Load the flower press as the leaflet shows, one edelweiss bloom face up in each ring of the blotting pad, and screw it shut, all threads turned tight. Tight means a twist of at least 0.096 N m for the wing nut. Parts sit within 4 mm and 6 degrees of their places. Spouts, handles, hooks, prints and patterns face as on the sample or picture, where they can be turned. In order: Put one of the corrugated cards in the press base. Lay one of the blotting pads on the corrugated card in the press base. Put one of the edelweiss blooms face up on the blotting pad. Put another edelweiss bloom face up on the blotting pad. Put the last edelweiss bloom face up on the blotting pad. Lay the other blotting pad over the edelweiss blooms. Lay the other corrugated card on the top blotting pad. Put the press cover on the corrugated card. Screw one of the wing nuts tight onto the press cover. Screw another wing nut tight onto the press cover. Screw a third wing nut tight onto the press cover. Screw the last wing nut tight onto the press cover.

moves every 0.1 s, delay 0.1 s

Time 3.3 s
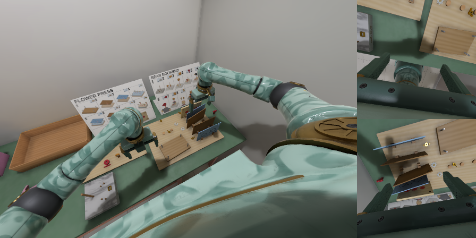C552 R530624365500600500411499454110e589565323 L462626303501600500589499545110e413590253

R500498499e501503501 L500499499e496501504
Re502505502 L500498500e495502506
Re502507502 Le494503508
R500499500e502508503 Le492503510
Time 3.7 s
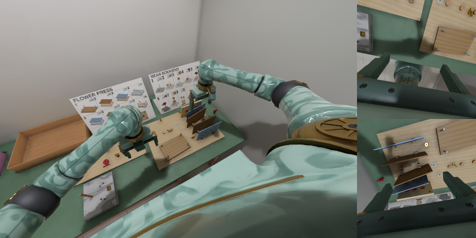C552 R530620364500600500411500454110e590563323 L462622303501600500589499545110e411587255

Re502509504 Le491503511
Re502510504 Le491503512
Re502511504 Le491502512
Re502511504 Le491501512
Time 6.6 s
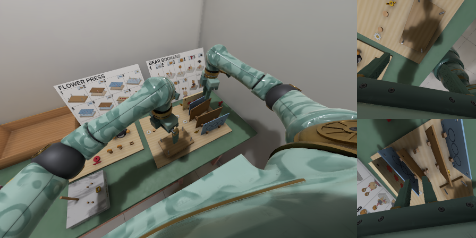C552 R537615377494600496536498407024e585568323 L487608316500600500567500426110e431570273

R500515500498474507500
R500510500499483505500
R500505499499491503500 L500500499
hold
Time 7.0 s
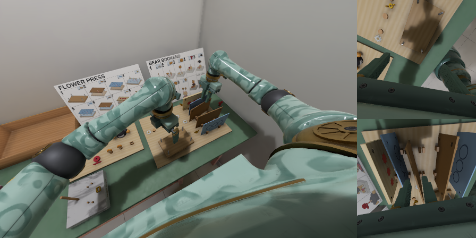C552 R537620377487599490561500421024e584571322 L487608316500600500567500426110e431570273

hold
hold
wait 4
R500507500
R499515500
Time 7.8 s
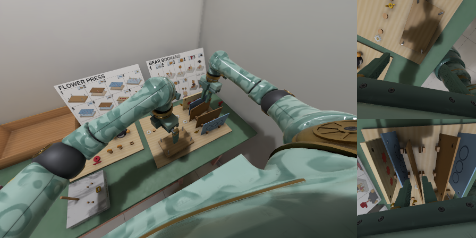C552 R537620377487599490561500421024e584572322 L487608316500600500567500426110e431570273

R499518500
R499515501
R500509500
R500504499
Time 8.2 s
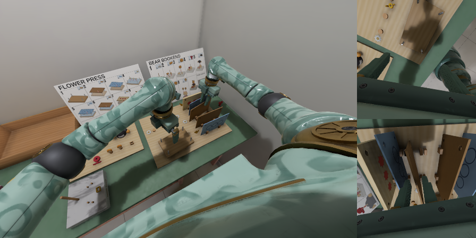C552 R537627377487599490561500421024e582574321 L487608316500600500567500426110e431570273

R500502500
R500500500500500500476
hold
hold
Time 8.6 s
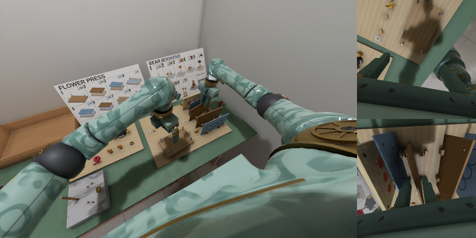C552 R537628377487599490561500421006e582575321 L487608316500600500567500426110e431570273

hold
R500498499
R500487499
R499475499501500500500
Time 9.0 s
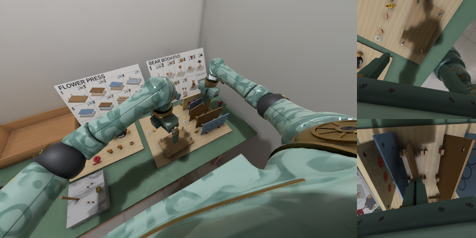C552 R537627377487599490561500421002e582574321 L487608316500600500567500426110e431570273

R496463492505499503500
R493459483509498507500
R488469473514497511500
R483483467517496514500e540503469
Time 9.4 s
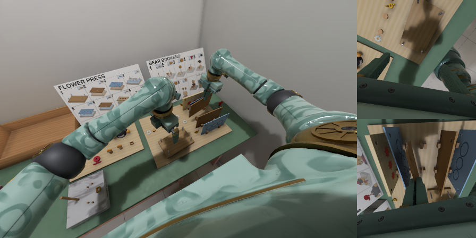C552 R535612372481598501562513422002e595569316 L487608316500600500567500426110e431570273

R480493463519496516500e538507463
R478498463519497516500e535507460
R478502463519498516500e528510458
R478505463519499517500e520520452
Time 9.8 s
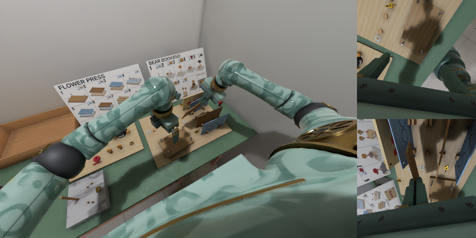C552 R526609357459587527558547434002e609573300 L487608316500600500567500426110e431570273

R478508463519500517500e510534443
R479510464519501517500e499544431
R480512465519503516500
R481515465519504516500
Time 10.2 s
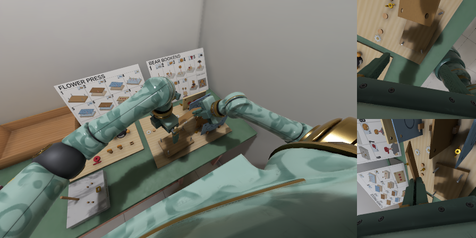C552 R517613341440564549542577451002e609590271 L487608316500600500567500426110e431570273

R481518465519504516500
R481520466519505515500
R483524468519506514500
R486527471518506513500
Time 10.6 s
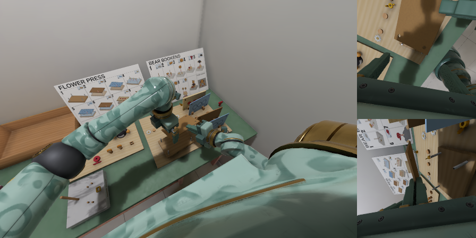C552 R509621327434532568519595474002e595598236 L487608316500600500567500426110e431570273

R493525479514504510500
R500521489508502506500
R503512497503501503500
hold
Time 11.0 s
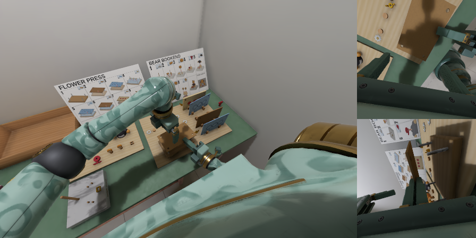C552 R507632319435512575506599490002e586599226 L487608316500600500567500426110e431570273

hold
R499499500
R499500500
R497503501
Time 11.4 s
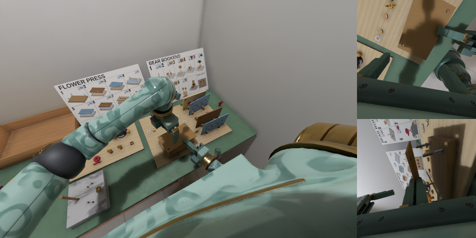C552 R507632319435511575506599490002e585599226 L487608316500600500567500426110e431570273

R495505502501499501500
hold
R499501500
hold
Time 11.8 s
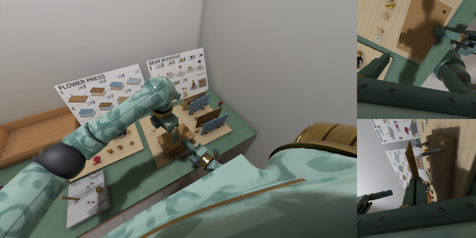C552 R505633320435510575505599491002e585601227 L487608316500600500567500426110e431570273

hold
R500504499
R500509499499501500500
R500511499
R500511499
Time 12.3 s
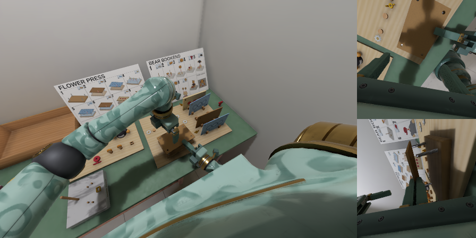C552 R505636319435511575505599490002e583601227 L487608316500600500567500426110e431570273

R500510500
R500509500
R500505499
R500501499
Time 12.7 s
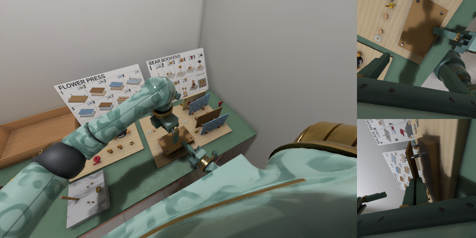C552 R505640319435511575505599490002e582602228 L487608316500600500567500426110e431570273

hold
hold
R500500500500500499511
hold
hold
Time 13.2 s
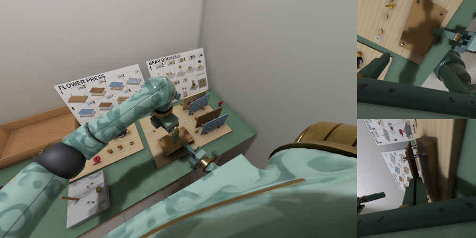C552 R505640319435511575506599490002e582602228 L487608316500600500567500426110e431570273

hold
hold
hold
hold
hold
